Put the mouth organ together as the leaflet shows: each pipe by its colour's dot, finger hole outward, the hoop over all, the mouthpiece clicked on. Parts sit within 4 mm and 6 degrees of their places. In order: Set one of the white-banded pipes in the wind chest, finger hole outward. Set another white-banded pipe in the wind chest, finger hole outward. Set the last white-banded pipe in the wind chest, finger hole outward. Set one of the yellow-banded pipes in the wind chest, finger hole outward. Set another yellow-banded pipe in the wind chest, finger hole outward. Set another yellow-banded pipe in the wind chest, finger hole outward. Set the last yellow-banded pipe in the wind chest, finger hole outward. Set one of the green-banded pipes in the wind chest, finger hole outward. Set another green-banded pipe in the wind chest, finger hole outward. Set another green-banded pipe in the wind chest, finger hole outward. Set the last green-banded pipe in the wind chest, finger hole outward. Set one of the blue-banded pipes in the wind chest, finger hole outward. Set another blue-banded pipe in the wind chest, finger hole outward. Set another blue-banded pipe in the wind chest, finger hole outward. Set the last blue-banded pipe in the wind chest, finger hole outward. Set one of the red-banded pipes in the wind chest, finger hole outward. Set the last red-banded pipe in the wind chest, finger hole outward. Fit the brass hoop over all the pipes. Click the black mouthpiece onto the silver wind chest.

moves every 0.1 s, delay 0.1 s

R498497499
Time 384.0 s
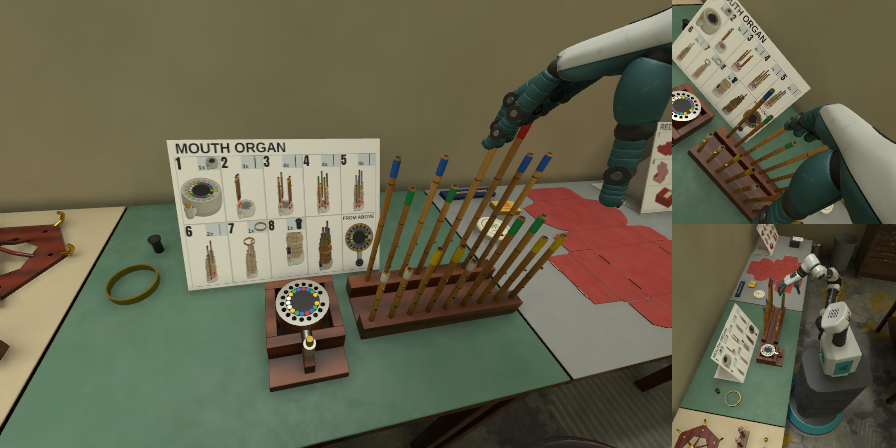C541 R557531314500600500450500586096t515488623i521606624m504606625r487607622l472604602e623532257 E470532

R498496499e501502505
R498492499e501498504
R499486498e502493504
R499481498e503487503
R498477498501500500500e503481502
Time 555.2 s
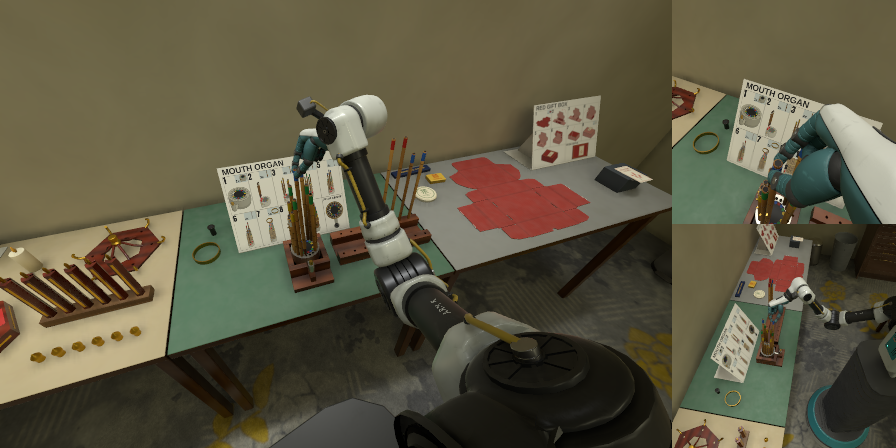C544 R479595392452587487464494593001t516535624i517556626m507545563r490543556l478542551e534610322 E468544

R499501498
hold
hold
hold
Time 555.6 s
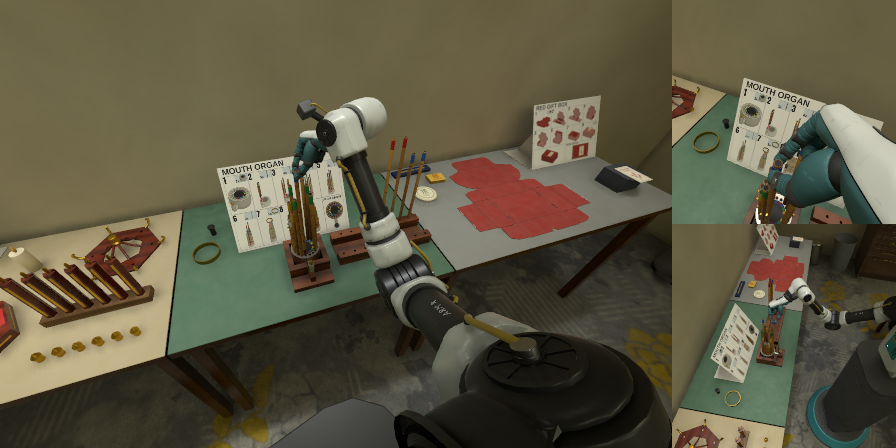C544 R479596392452587487464494593001t516535624i517556626m507545563r490543556l478542551e534611322 E468544

R500506498
R500514497500501500500
R500519497
R500516497501501500500
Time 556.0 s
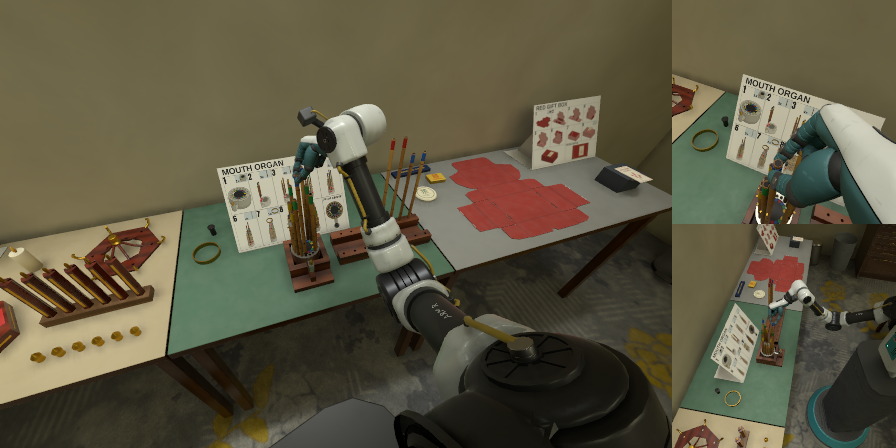C544 R479600392452587487465494593001t516535624i517556626m507545563r490543556l478542551e535613320 E468544

R500510497
Rt501508498
R500499498
hold
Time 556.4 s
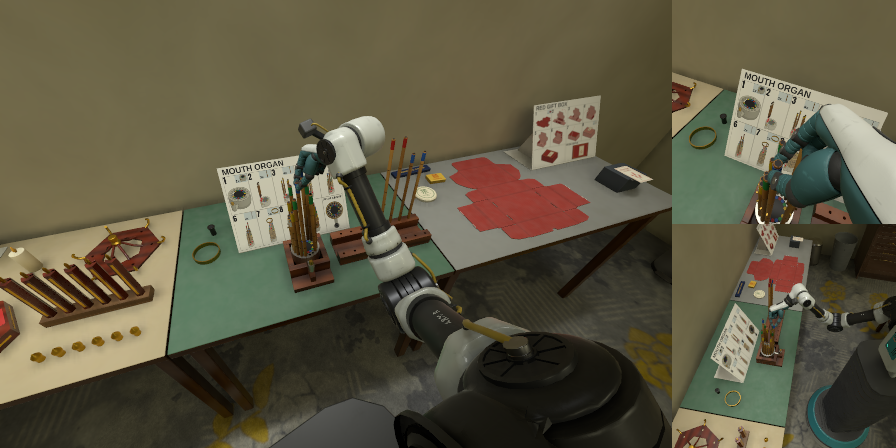C544 R479604392452587488465493594001t516534624i517556626m507545563r490543556l478542551e536615318 E468544

R500498499
hold
Rt501507498i501492497
Rt500502499i500497499
Rt500499500i500501500
R499498498t500497500i500503500
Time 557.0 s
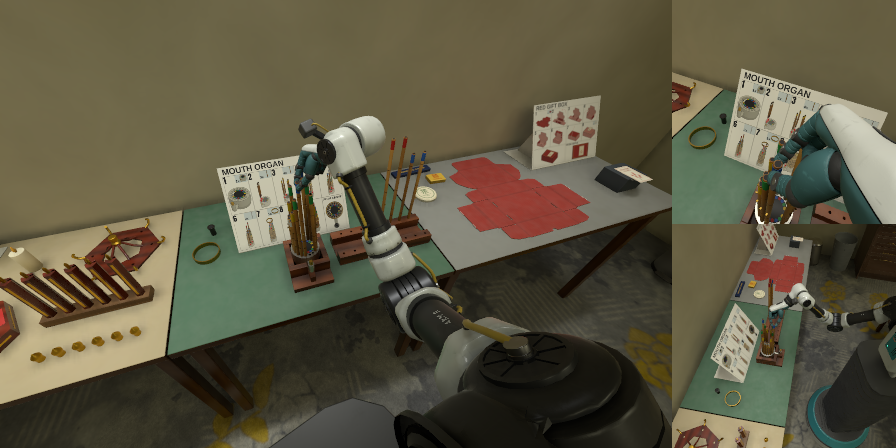C544 R479604392452587488465493594003t516533624i516556626m507545563r490543556l478542551e536615318 E468544

Rt500495500i500505500
hold
Rt500499500i499505500m500500502r500499502l500499501
Rt500502500m500499507r500498506l501498505
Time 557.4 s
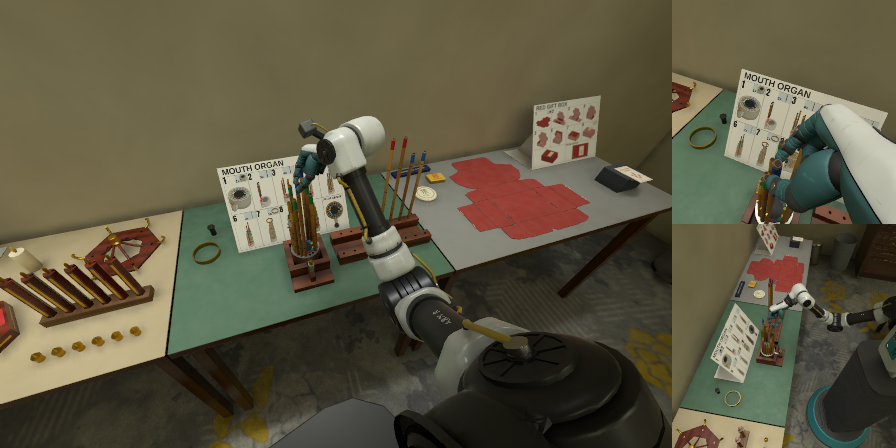C544 R479604392452587488465493594010t516529624i516562626m507545563r490543556l478542551e536615318 E468544

R500496499t500501500i499503499m500499505r500499504l500499503
R502485499m499499507r500497504l501499505
R508473499500501500500t499499500r500498504l501499504
R528474499500503499500m500499504
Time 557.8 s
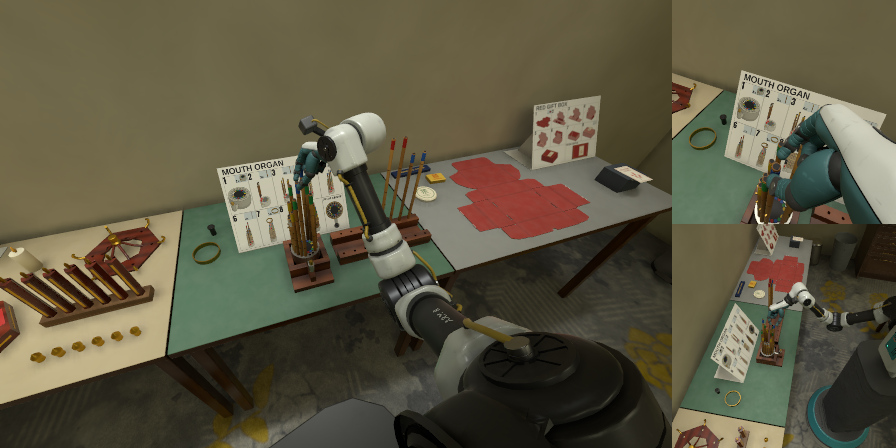C544 R480599392452587488466493594009t515530624i516564625m506543571r490540563l479540557e537613320 E468544

R550484500500506498500m500500502r500500502l500500502
R566495506500511497500m500500502r500500502l500500501
R569499512500517496500
R566502518499520495500r500501501
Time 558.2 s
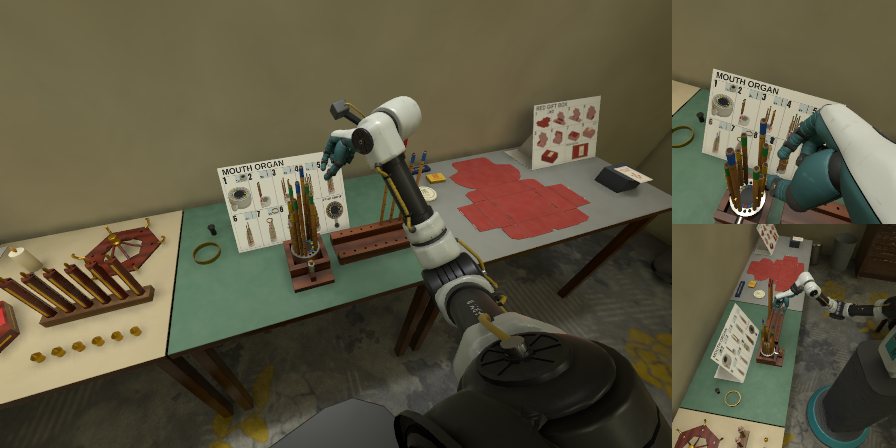C544 R503596395454589495479494598010t515529624i515565625m506543574r490540565l479539559e563607320 E468544

R562503521499522494500
R560503525499523493500
R559503527499523493500
R560503532498523494500
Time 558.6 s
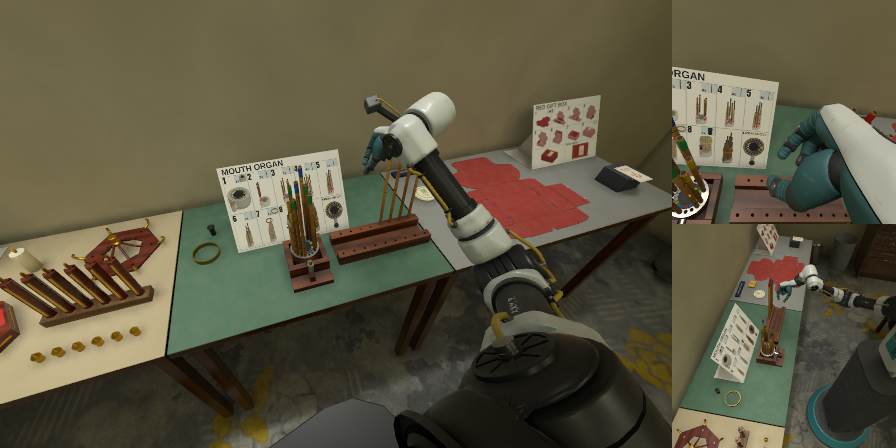C544 R527598406462592507509496600010t515529624i515565625m506543574r490540566l479539559e578599319 E468544

R559504534497523494500
R558503537497523494500
R555504539497522494500
R550504539497519495500
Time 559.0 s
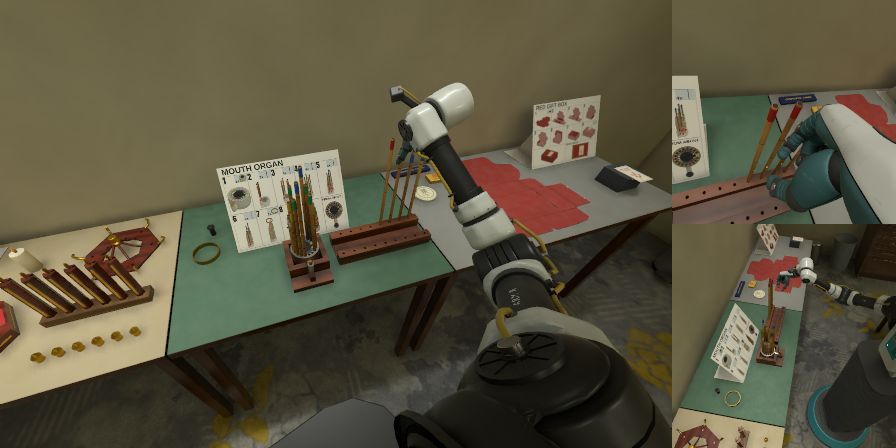C544 R551599421471595513539499592010t515529624i515565625m506543574r490540566l479539559e572596323 E468544

R546503538497517496500
R538502535498513497500
R529502531499508497500
R521501528500504498500
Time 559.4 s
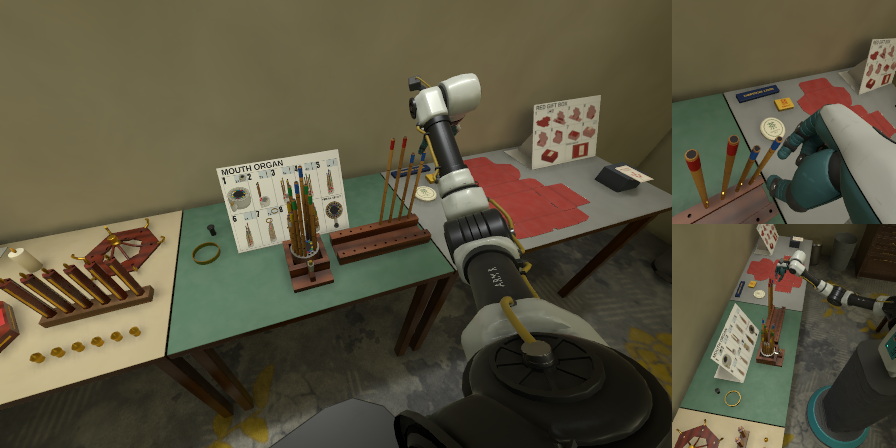C544 R568601435477596514555501584010t515529624i515565625m506543574r490540566l479539559e560587333 E468544

R514504523500502498500
R508509518
R502511511
hold
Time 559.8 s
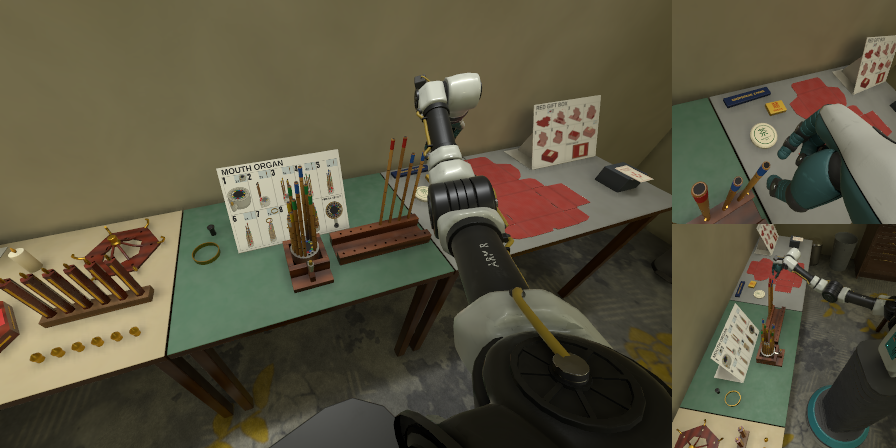C544 R573605443478597514556501583010t515529624i515565625m506543574r490540566l479539559e552576338 E468544

R497500499
hold
hold
hold
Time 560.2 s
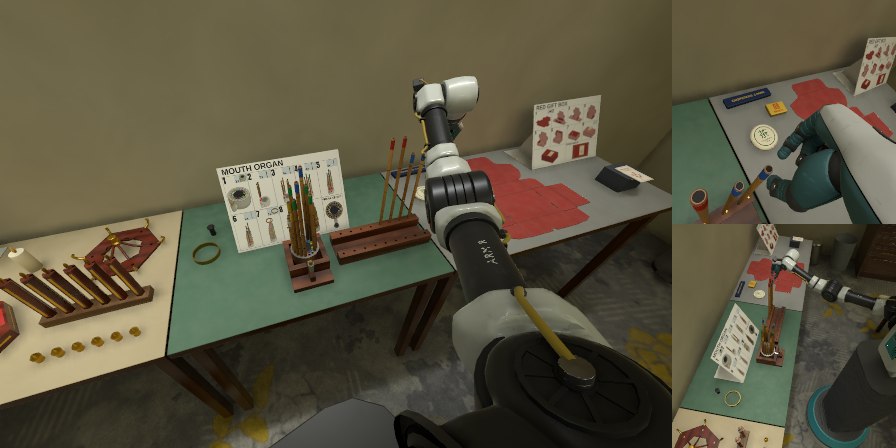C544 R572605444479597514556500583010t515529624i515565625m506543574r490540566l479539559e551575339 E468544

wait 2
R499498496
hold
R499498496
hold
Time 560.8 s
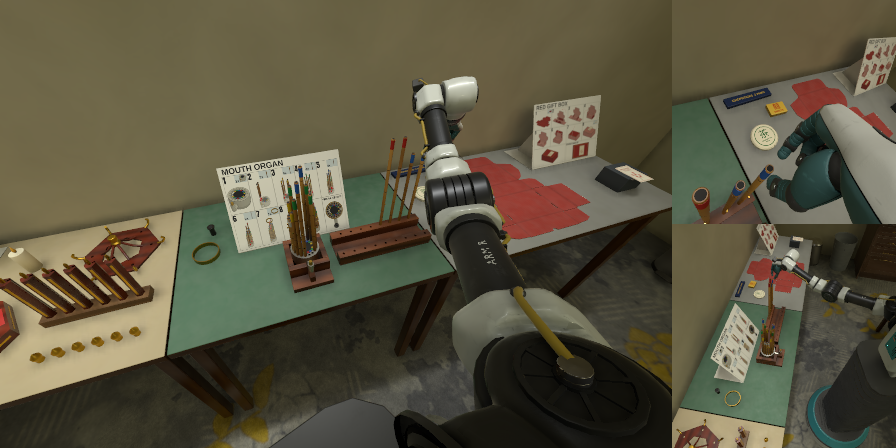C544 R572606444479597514556500583010t515529624i515565625m506543574r490540566l479539559e552576338 E468544

hold
R499505499
R498513500
R497517501
R497514500501500500500t500504500i500497500
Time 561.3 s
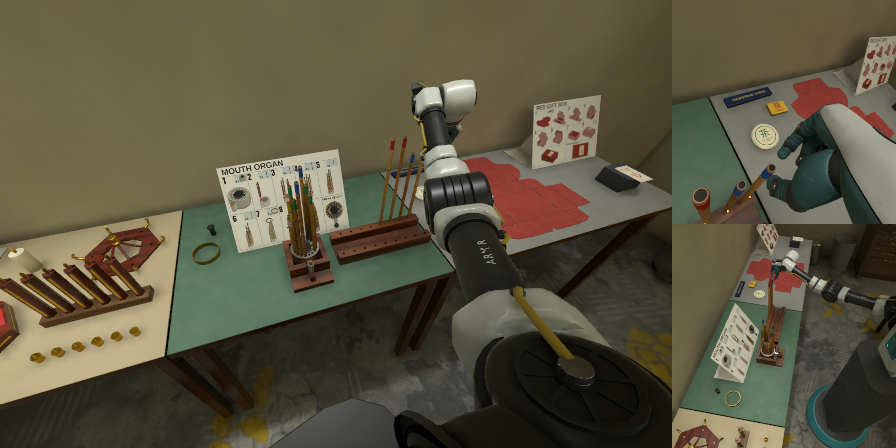C544 R572609444479597514556500583010t515529624i515565625m506543574r490540566l479539559e550576339 E468544

R498508499
Rt500504500i500497500
Rt500504500i500496500
R499497496t500504500
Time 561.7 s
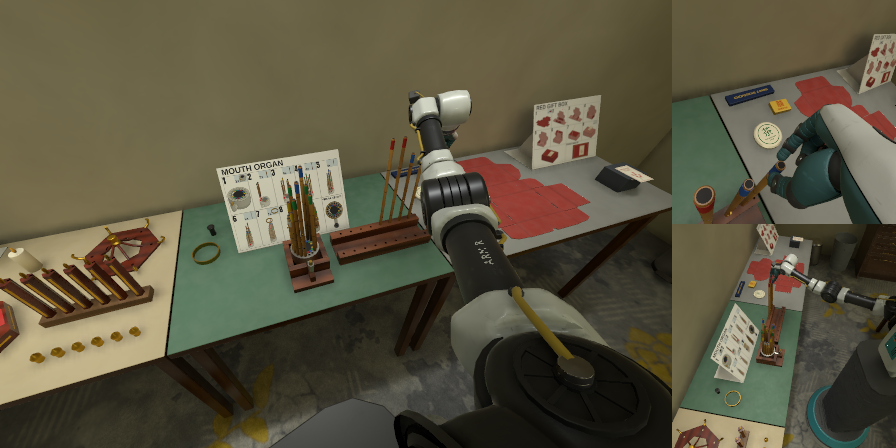C544 R571613445478597515556500583004t515534624i516562625m506543574r490540566l479539559e550576339 E468544

Rt500504500i500496500
Rt500502500
Rt500503499i500496499m500500499
Rt501508497i501493497m500500497r500500497l500500498
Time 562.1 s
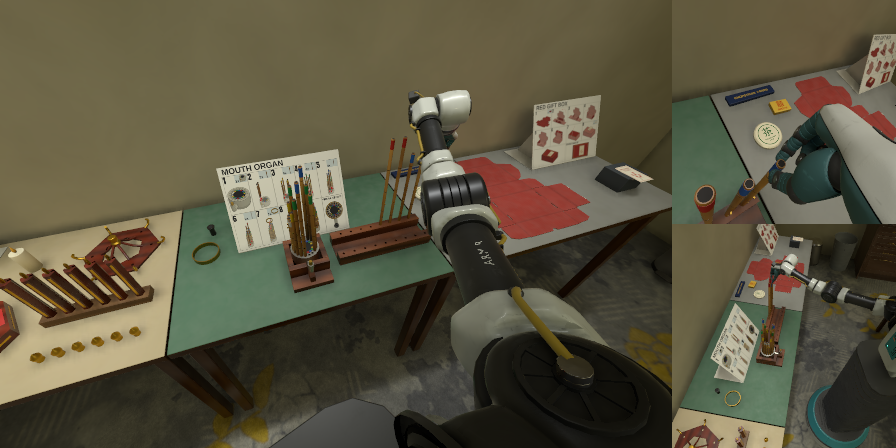C544 R571613445479597515556500583000t515536624i516558625m506543573r490541565l479539559e550576339 E468544

Rt501509497i501492497
R499495496t501510497i502491497m500500497r500500497l501500497
R499484496t501509497m500500497r500500497
R500470496m500500497l501501498
R500458495m500500497r500500497l500500498
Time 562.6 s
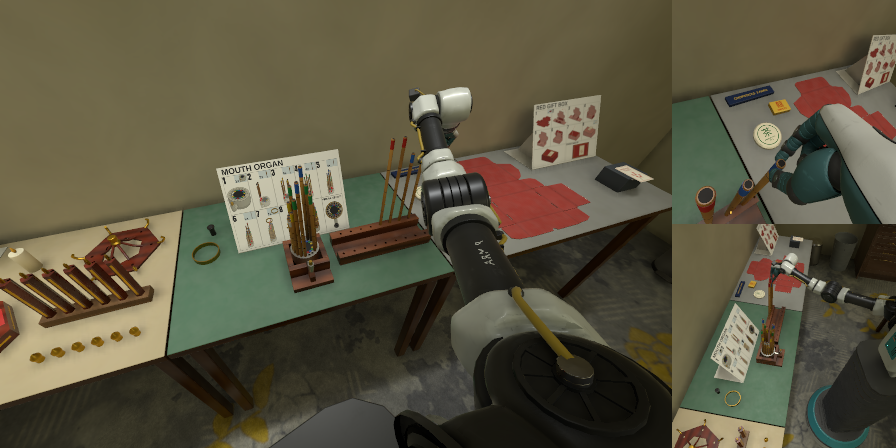C544 R571608445479597515556500583000t515537624i517558625m506543569r490540561l479540556e550575339 E468544

R501454491500498500500
R502460483500495500500m500500497r500501497l500500498
R502468476500491500500
R491481476500488500500m500500497r500501498l500501498
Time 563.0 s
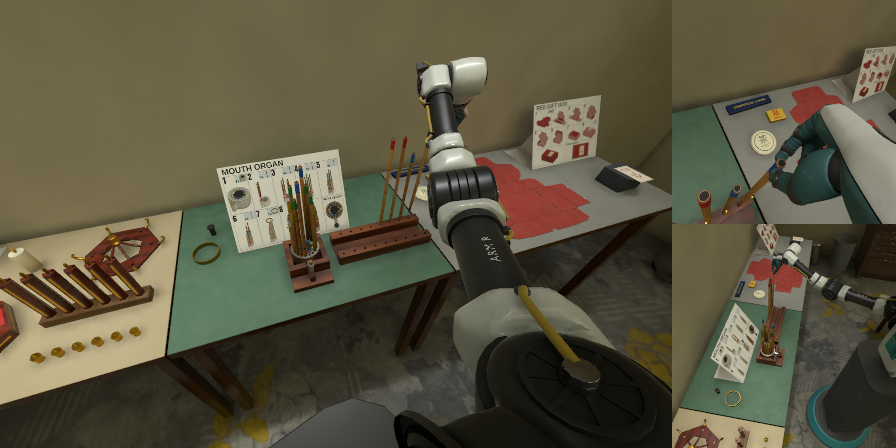C544 R572593440478597514551499586000t515537624i517558625m506544566r490541558l479540553e555576338 E468544

R479490480500486500500
R469497481499483501500m500501498r499501499
R465499478499480501500
R458498476500478500500m500501499r499501499l500501499
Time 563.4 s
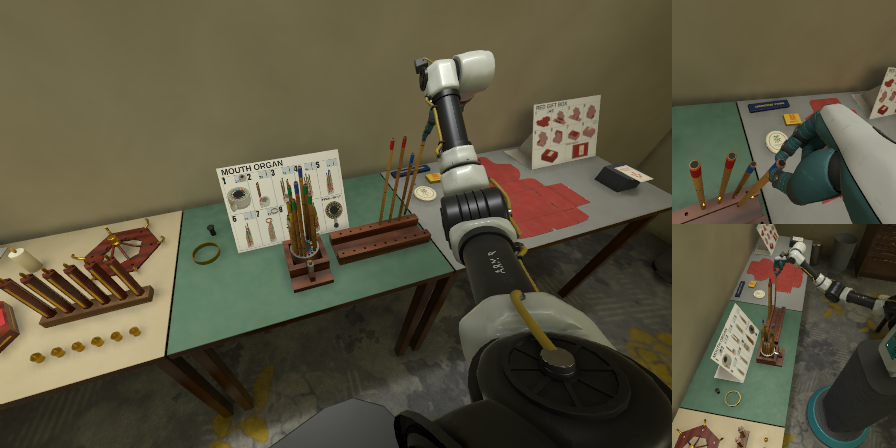C544 R562591433475597508532500595000t515537624i517558625m506544563r490542557l478541552e561583334 E468544

R449498478500477500500
R438498483500475501500
R432499488499475501500
R429499491499475501500
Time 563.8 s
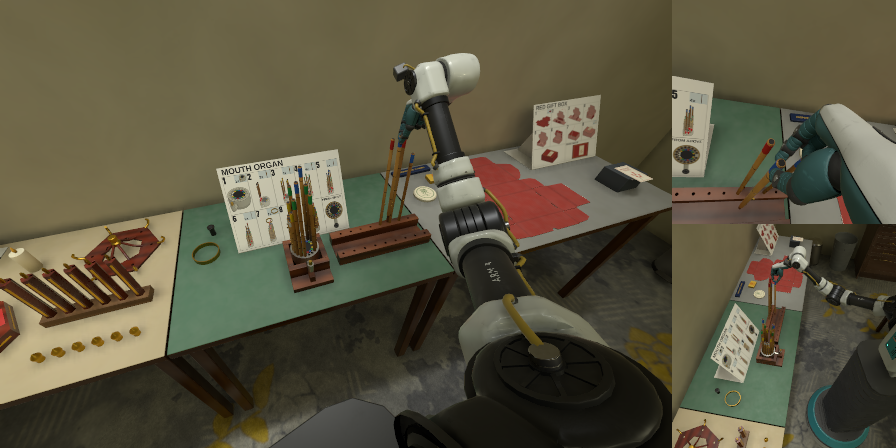C544 R540591426474597500500500600000t515537624i517558625m507545563r490542556l478542551e556588334 E468544

R429498492500476500500
R430498491500476500500
R430498491500476501500
R431498491500477501500
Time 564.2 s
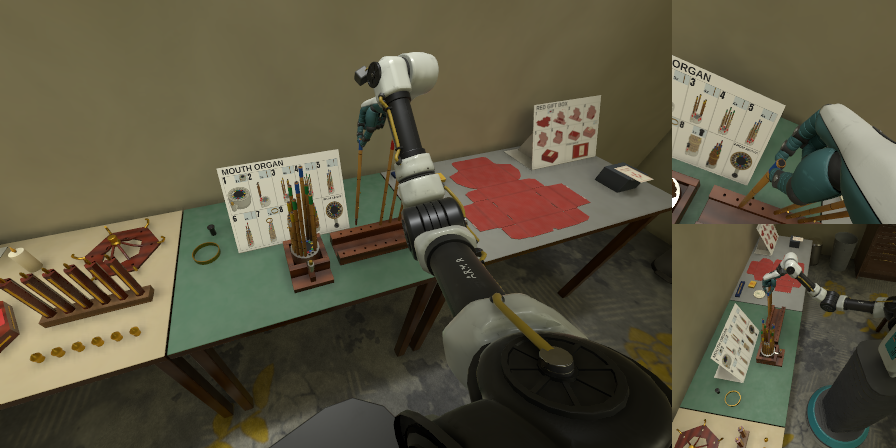C544 R512591422476597491467500594000t515537624i517558625m507545563r490542556l478542551e540587336 E468544

R433498491500479500500
R436497491500482500500
R442497492500485500500
R453498493501488500500
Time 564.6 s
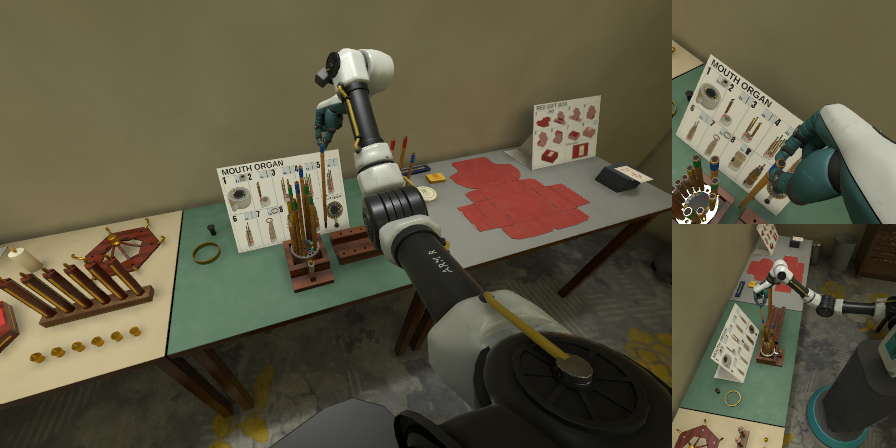C544 R488591420478596485444501583000t515537624i517558625m507545563r490542556l478542551e523581337 E468544

R461499494501489500500
R468501495501492500500t502508498r500501500
R471502495500495501500
R481501495
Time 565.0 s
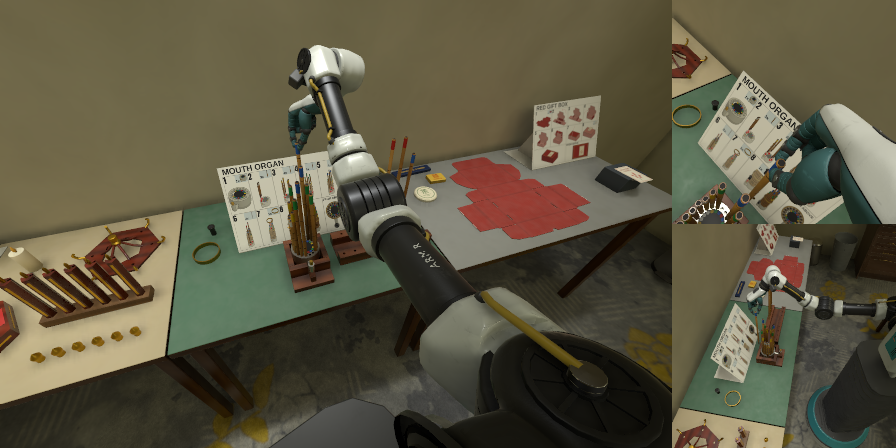C544 R474592418480597483435500576000t516537624i517558625m507545563r490543556l478542551e515575336 E468544

hold
hold
hold
hold
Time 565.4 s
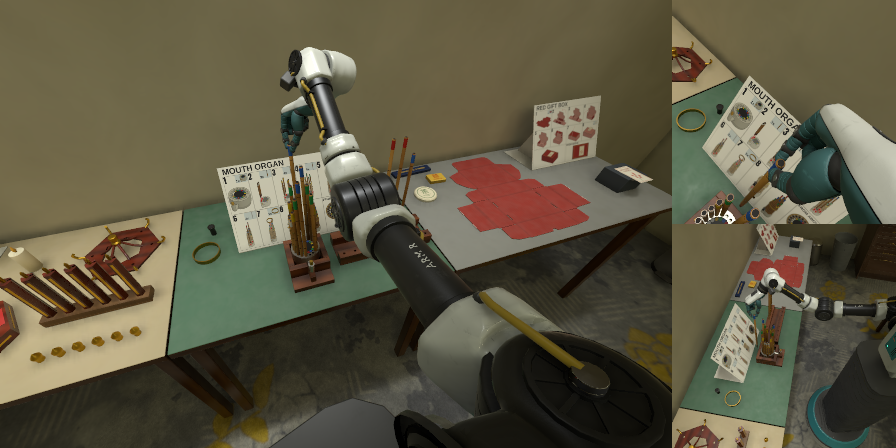C544 R472592418480596483435500576000t516537624i517558625m507545563r490543556l478542551e514575336 E468544

hold
R500499499
hold
hold
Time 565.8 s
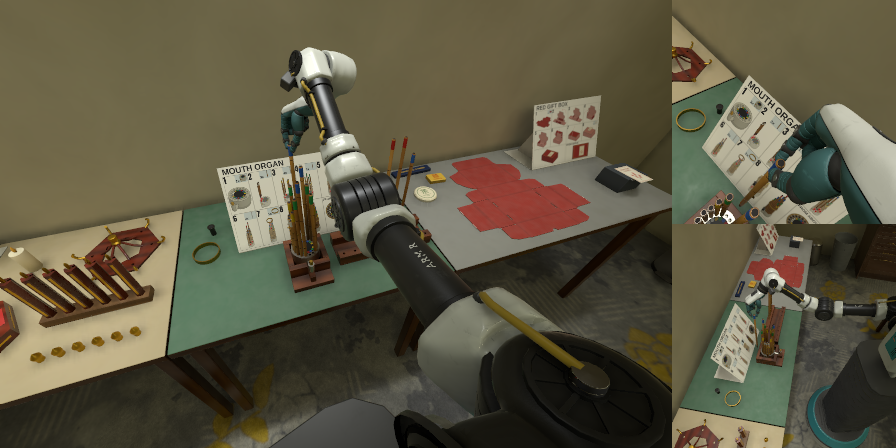C544 R472593418480596483435500576000t516537624i517558625m507545563r490543556l478542551e514575336 E468544

hold
R502498495
R503498493
R504498491
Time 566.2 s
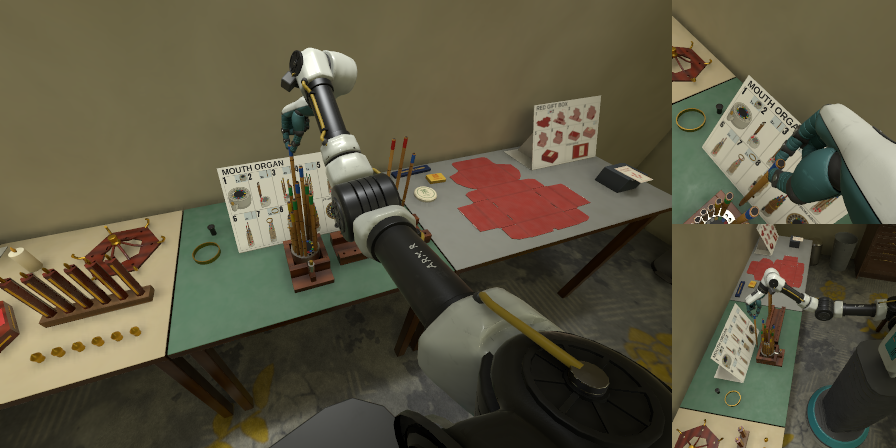C544 R473593417480596483435500576000t516537624i517558625m507545563r490543556l478542551e514577336 E468544

R503498491
R503498490
R503499488
R501499487
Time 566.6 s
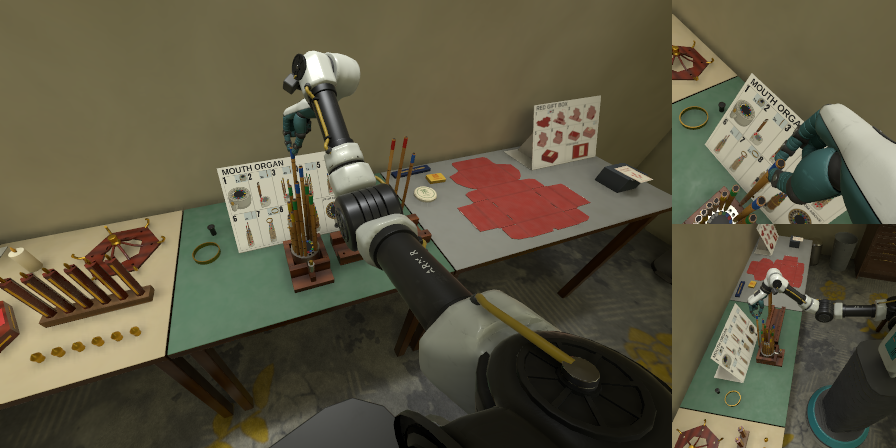C544 R474593414480596483435500576000t516537624i517558625m507545563r490543556l478542551e516582335 E468544

R500500487
R499500489
R500501490
R498501491
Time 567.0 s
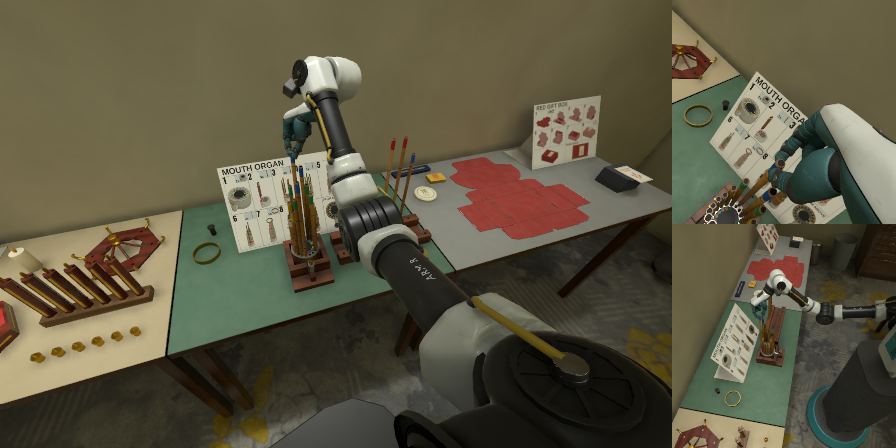C544 R474593410480596483435500576000t516537624i517558625m507545563r490543556l478542551e517586333 E468544

R496501492
R496499494501500500500
hold
hold
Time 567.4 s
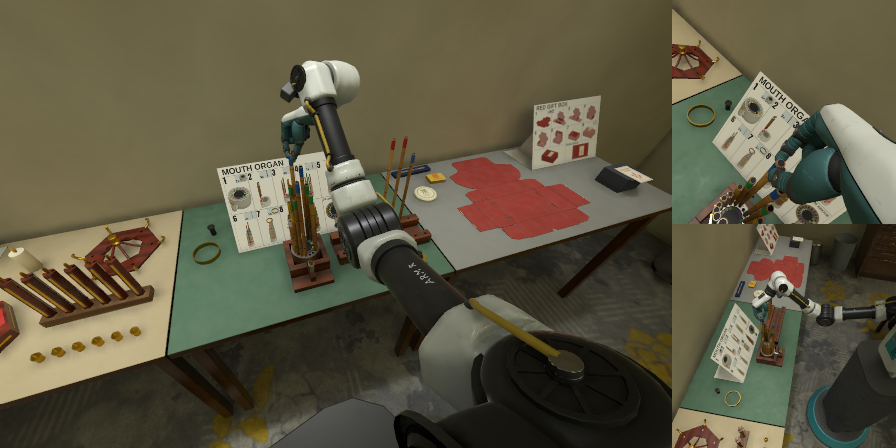C544 R473594408480597484435499576000t516537624i517558625m507545563r490543556l478542551e517589332 E468544

hold
hold
R500499499
hold
hold
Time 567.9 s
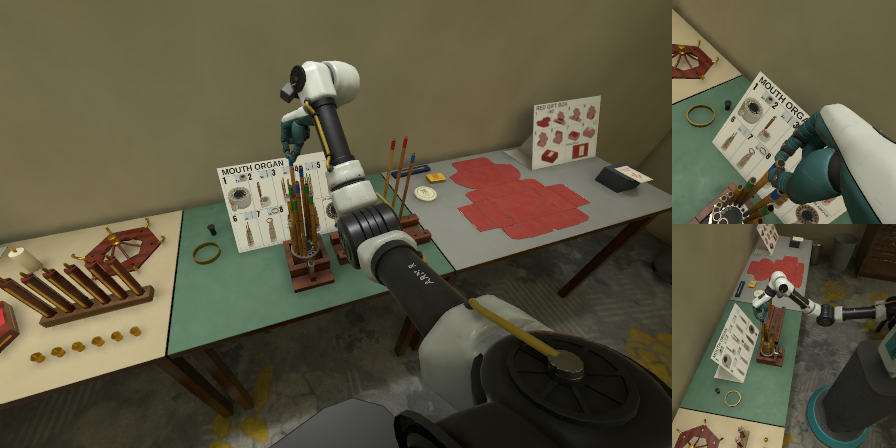C544 R473594408480597484435499576000t516537624i517558625m507545563r490543556l478542551e517589332 E468544

R500498498
hold
hold
R500499498
R501500498
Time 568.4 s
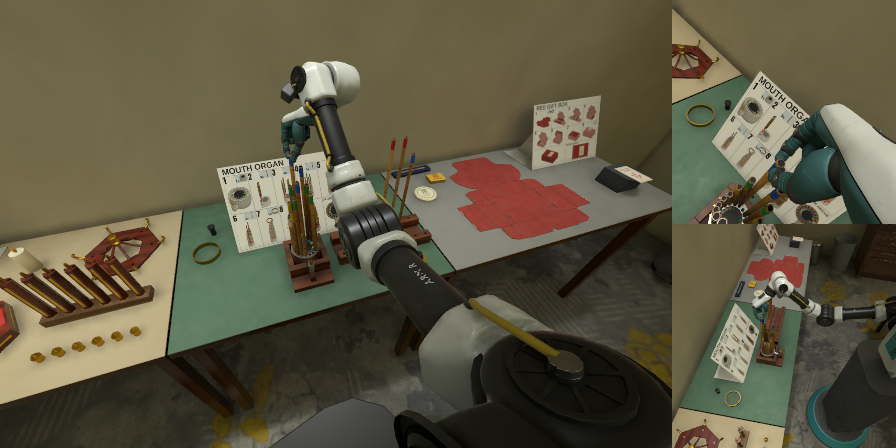C544 R473594408480597484435499576000t516537624i517558625m507545563r490543556l478542551e517589332 E468544

hold
R500500498
R500500498
R500500498
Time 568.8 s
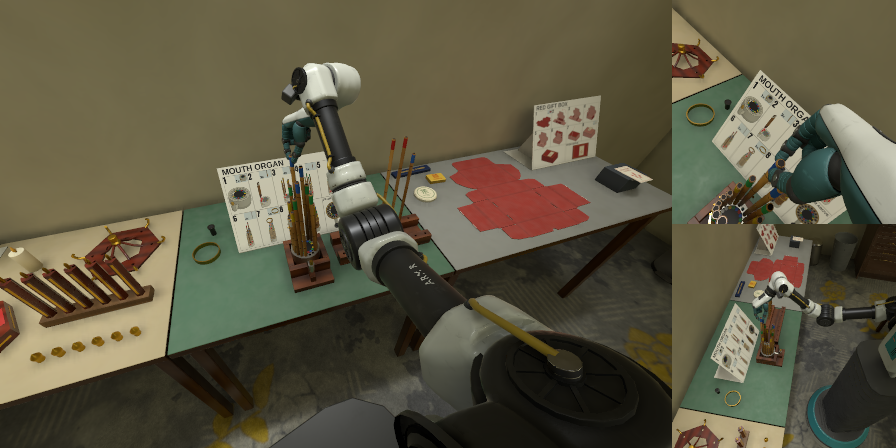C544 R474595408480597484435499576000t516537624i517558625m507545563r490543556l478542551e517589332 E468544

R500499498
hold
hold
hold
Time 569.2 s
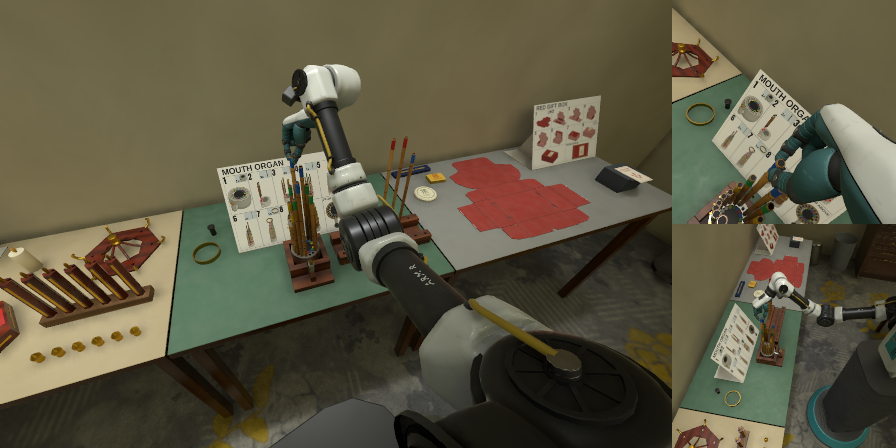C544 R474596408480597484435499576000t516537624i517558625m507545563r490543556l478542551e517590332 E468544

R499506498500500499500
R498514498
R497519497
R497517497501499499500
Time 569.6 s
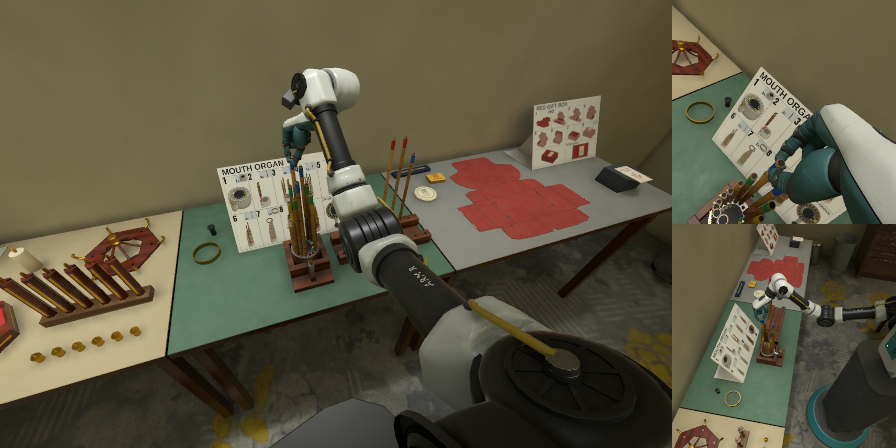C544 R474599408480597484435500576000t516537624i517558625m507545563r490543556l478542551e517592331 E468544

R498510497
R499503498
hold
hold
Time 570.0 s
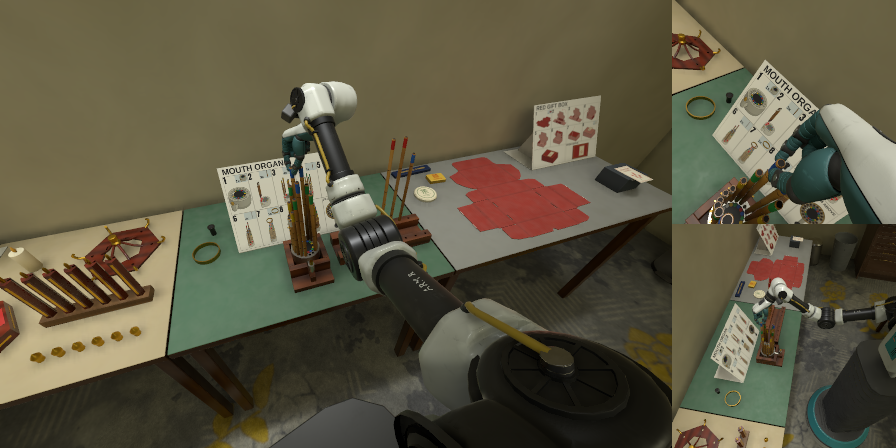C544 R473603408481597484434500575000t516537624i517558625m507545563r490543556l478542551e517594330 E468544

Rt501505499i500496499
Rt500501500i500499500
Rt500498500i500502500
Rt500496500i500503500
hold
Rt500497500m500500501r500499501l500500501
